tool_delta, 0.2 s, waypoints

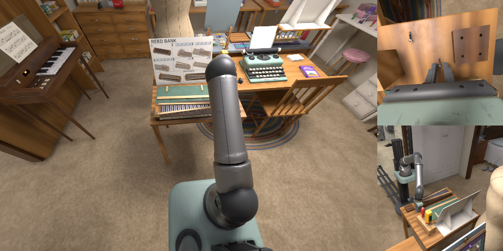R 246 667 675, 17 98 1, 5 0 -100, 18. Camera 1447, 0 82 57, 100 0 0

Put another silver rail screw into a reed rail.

R499500506
